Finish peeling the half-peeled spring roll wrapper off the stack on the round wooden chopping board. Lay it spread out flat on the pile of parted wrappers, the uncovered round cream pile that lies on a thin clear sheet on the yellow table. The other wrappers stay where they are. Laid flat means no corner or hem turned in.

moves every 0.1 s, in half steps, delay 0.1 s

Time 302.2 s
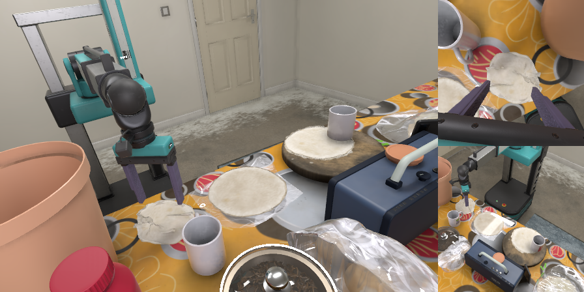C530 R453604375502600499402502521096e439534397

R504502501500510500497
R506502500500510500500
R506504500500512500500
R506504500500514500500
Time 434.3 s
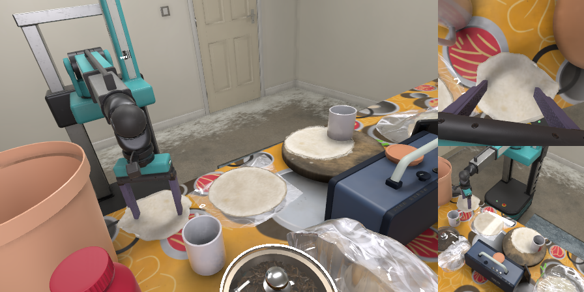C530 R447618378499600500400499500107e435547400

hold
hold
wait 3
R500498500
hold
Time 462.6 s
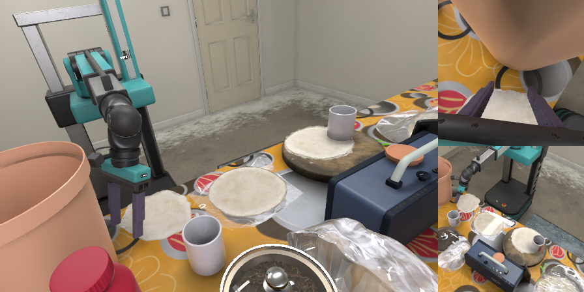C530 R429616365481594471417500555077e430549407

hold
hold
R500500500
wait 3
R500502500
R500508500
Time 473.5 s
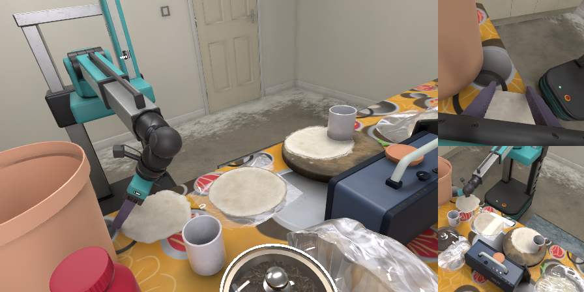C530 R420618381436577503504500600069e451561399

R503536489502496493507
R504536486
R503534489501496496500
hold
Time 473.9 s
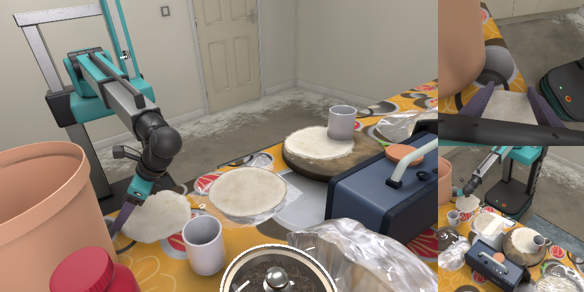C530 R420618380436577502502499600077e451561399

hold
hold
R500534494500500494497
R499534496500504494500
R499534496500506494495
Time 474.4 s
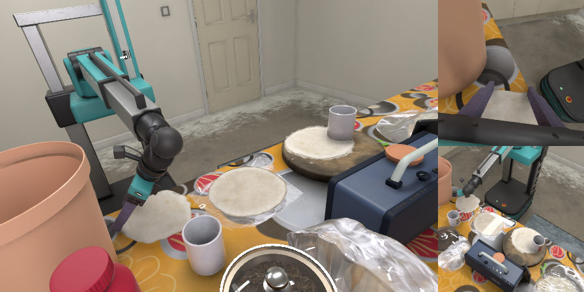C530 R420618380436577501502500600077e451561399

R498532499501508496500
R496532501501510496497
R495532504501510496500
R496532501501508496500
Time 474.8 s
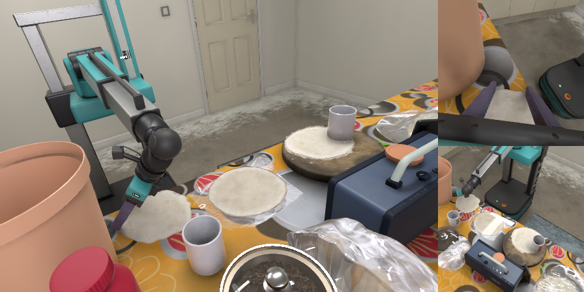C530 R420618380436577505507500600068e451561397

R496532501
hold
R498532501501502496500
hold
R501504498500500500500
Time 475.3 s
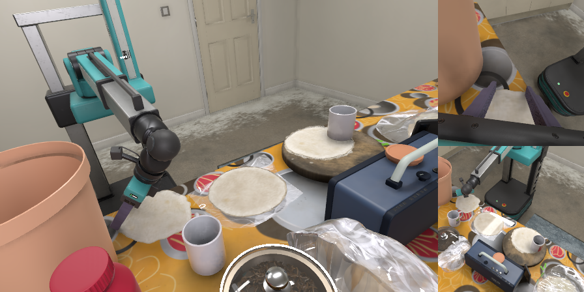C530 R419618380437577507510500599068e450561396

R500512500501500498500
R499520502501502496500
R499514504501502496497
R501506504
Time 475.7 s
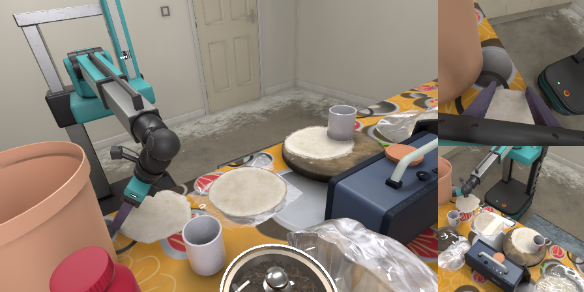C530 R420618380438578506510500599068e450561396

R505498505
R510490506501500498509
R512482505
R514478504
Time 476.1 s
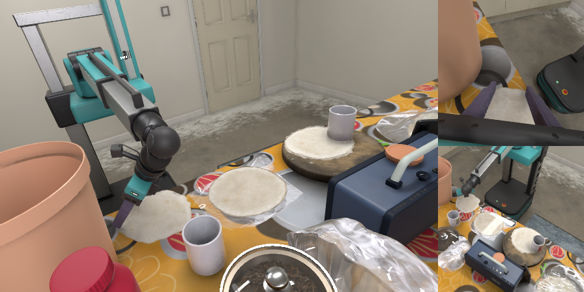C530 R421617381438578507510499599066e450559396

R518480503502494493500
R519482503503488487500
R519486503503484482500
R521486502502482479505
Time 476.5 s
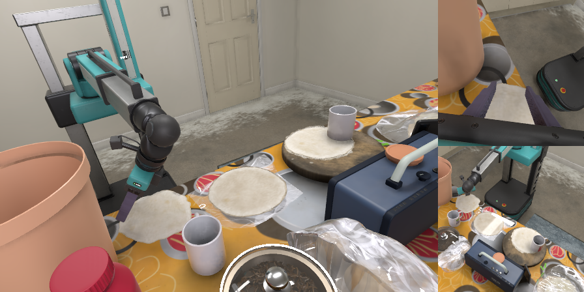C530 R425612382443582505505497600067e451554398

R525486499504478476500
R525486501503476474512
R525488501505476474500
R525488501505474474516
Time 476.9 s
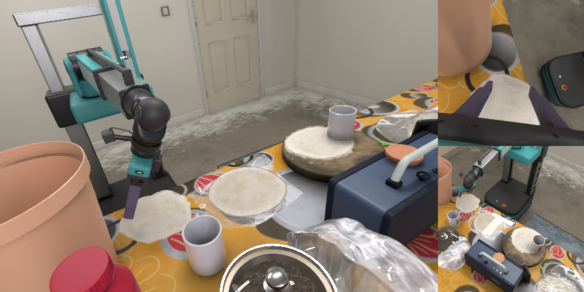C530 R429610382456590500490496599084e446546403

R527488501505474472500
R527486501505476472514
R527486501505476474500
R525488501504478476508
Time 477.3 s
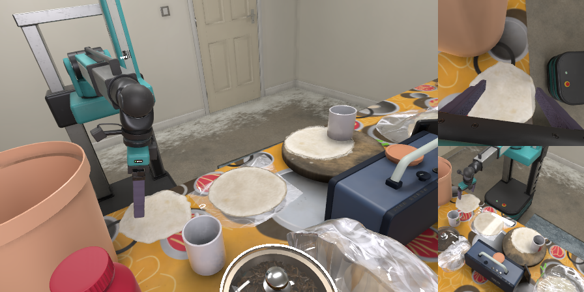C530 R435607382474597496472496596114e439539406

R525486501503482481500
R523486502503484482500
R519490501503488487500
R513494501502492491500
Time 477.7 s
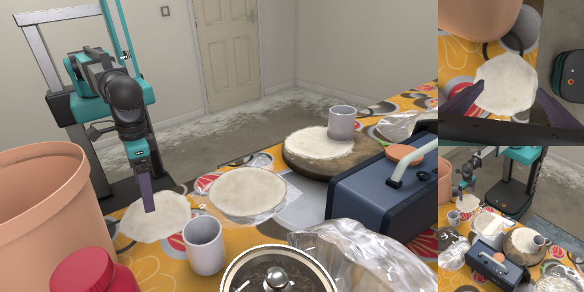C530 R441604382491600496457499590122e435535406

R508496500
hold
hold
hold
R504504507499496498497
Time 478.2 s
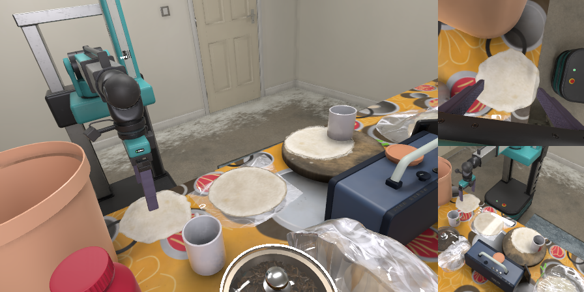C530 R442603382494600497454500589122e434534406

R510508514501492498477
R517512522501484498500
R522514525501476498460
R525516530503470497460
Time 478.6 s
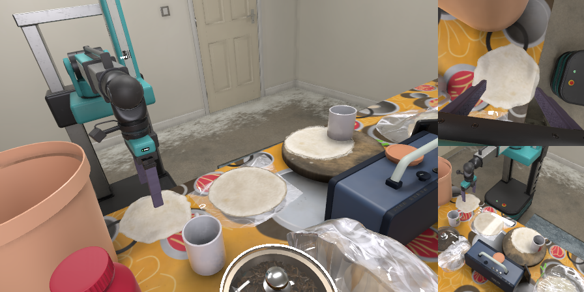C530 R444605386496600497447500585101e434535408

R526518532503466497460
R526520532503464497465
R526518534503464497477
R526518532503468497500
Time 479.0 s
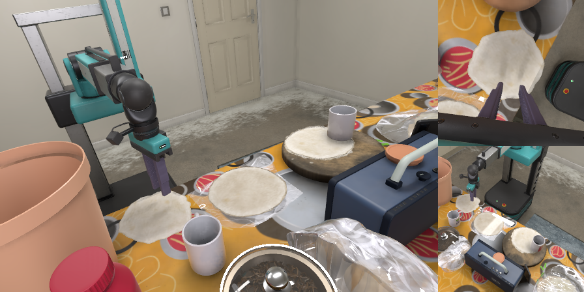C530 R450609392498600498428500569028e437538414

R523520529503474497500
R517518522503484497500
R513518517501492498500
R509520510
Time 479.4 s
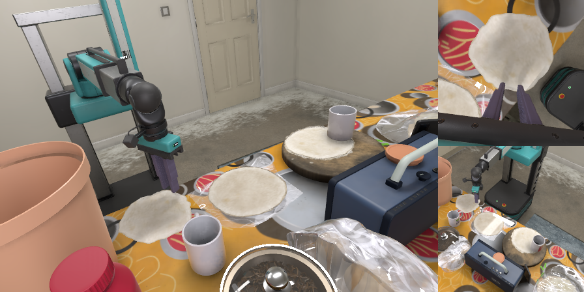C530 R454612398500600500418500557028e439542418

R503526503500498500506
R500526500
R500524500
hold
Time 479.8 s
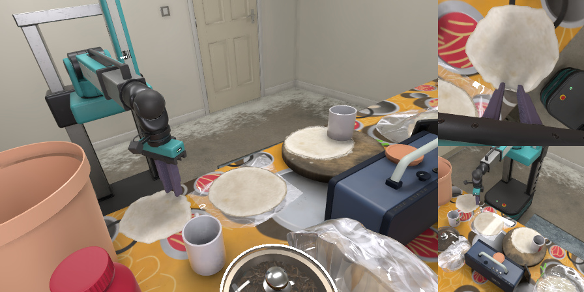C530 R455617399500600500417500556028e440546419

R500504500
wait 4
R500502500
R500508500
R500514500
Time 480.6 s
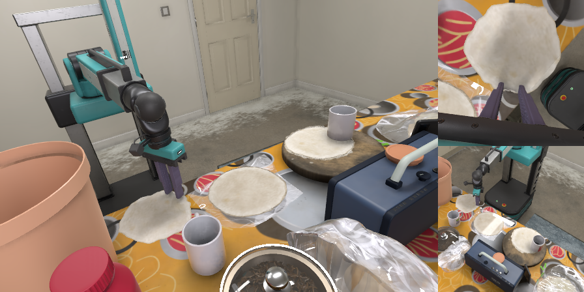C530 R455619399500600500417500556034e440547419

R500516500
R500518500
R500522500
R500524500
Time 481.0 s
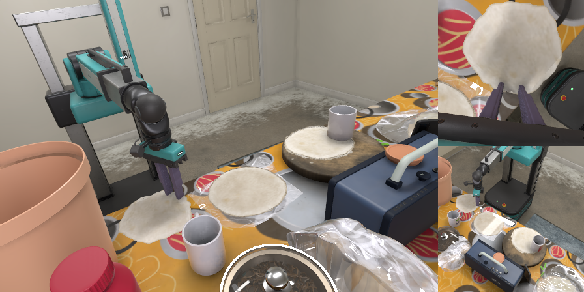C530 R455620399500600500417500556034e440548419

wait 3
R500526500502500501500
R500528500502502501505
hold
R500528500501502502509
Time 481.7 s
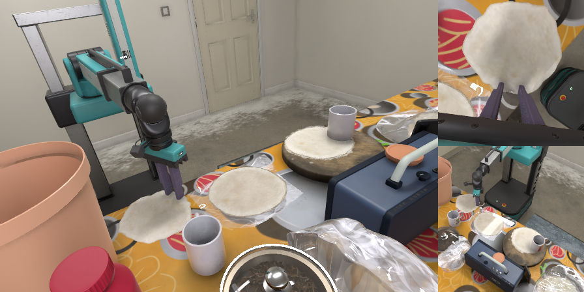C530 R455620399500600500417500556034e441549418

R502530499
R502530501502502501506
hold
R501530502502502501506
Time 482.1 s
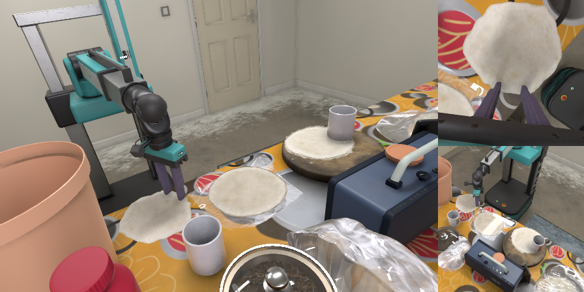C530 R455620399500600500418500557046e441549419

hold
hold
R501530502502500501500
hold
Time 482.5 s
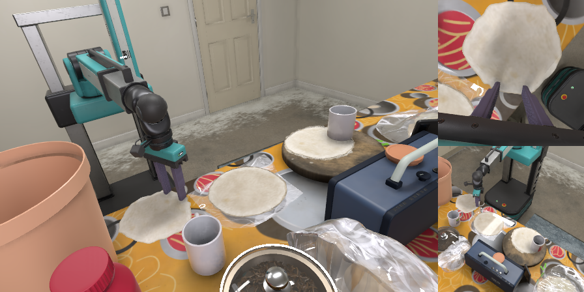C530 R455620399500600500418500558051e441549419

hold
R501530502502500501497
R501528504502502501500
R501526504502502501494
R501526504502502501500
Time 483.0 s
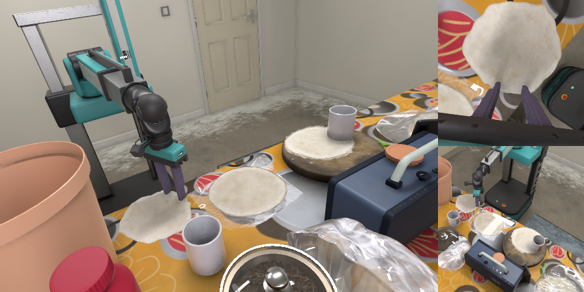C530 R455620399500600500419500558046e441549419

R501526504502502501497
hold
hold
R498502501
R496496499
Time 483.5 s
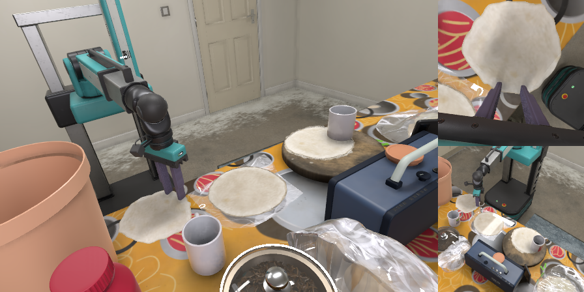C530 R455620399500600500419500559043e441548419

R486482496
R480462495500500500537
R475452492
R472454489500500500540
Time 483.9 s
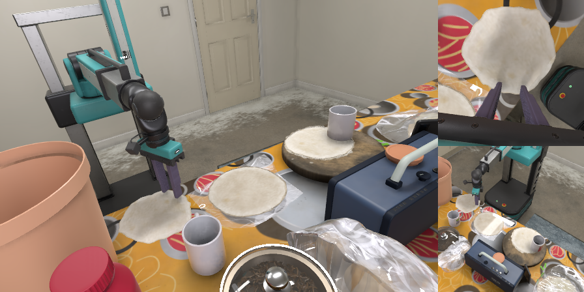C530 R453616398499600501419499559043e439545418

R474462491502500499540
R479472491502500499534
R488484495
hold
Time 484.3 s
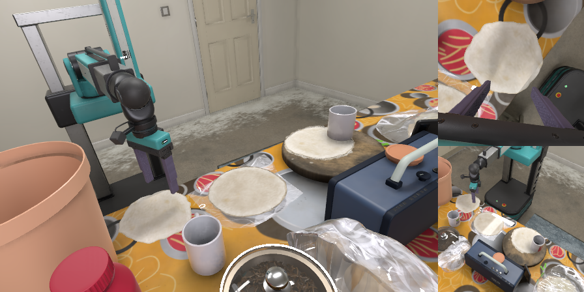C530 R448608396500600501419499559100e434538417

hold
hold
hold
R496498499497496505500
R494496500496490507500
